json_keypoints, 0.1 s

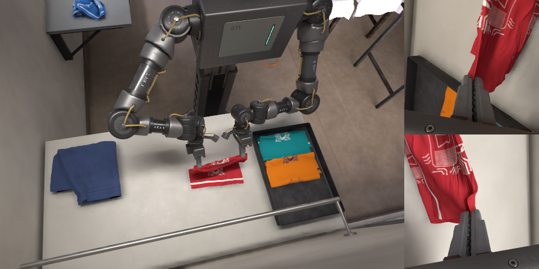R 439 -232 953, 58 2 -82, 81 2 58, 2. L 431 -25 953, 58 2 -82, -82 -3 -58, 2. Base. Camera 767 -373 2089, -38 15 -91, 23 97 7
{"right": {"points": [369.4, -235.0, 1050.7, 429.8, -232.4, 946.5, 447.9, -231.9, 959.3]}, "left": {"points": [361.4, -28.4, 1051.0, 421.7, -25.7, 946.7, 439.9, -25.1, 959.6]}, "base": [0.0, 0.0, 0.000]}

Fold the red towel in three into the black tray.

{"right": {"points": [378.7, -234.9, 1062.7, 446.5, -231.4, 963.3, 462.0, -230.9, 975.9]}, "left": {"points": [370.2, -28.5, 1062.4, 438.1, -24.6, 963.0, 453.9, -24.1, 975.9]}}
